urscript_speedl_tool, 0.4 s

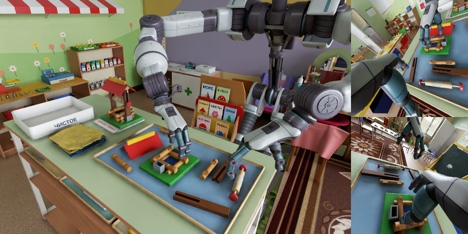R 12 468 692, 7 100 0, 43 -3 -90, 89, tips 21 3 153, 30 112 155, 5 112 155. L 239 419 503, 0 100 -1, 99 0 14, 119, tips 21 20 148, 30 -134 152, 6 -137 151. Camera 563, 0 44 90, 100 -1 0

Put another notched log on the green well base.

speedl(in_tool([0.062, 0.053, 0.007, -0.03, 0.06, 0.56]), a=5) # right
rq_move(0) # right
set_thumb([0.000, -0.034, -0.004]) # right
set_index([0.000, 0.029, -0.002]) # right
set_middle([0.000, 0.036, -0.001]) # right
speedl(in_tool([0.000, 0.000, 0.000, 0.00, 0.00, 0.00]), a=5) # left
rq_move(0) # left
set_thumb([0.000, 0.000, 0.000]) # left
set_index([0.000, 0.000, 0.000]) # left
set_middle([0.000, 0.000, 0.000]) # left
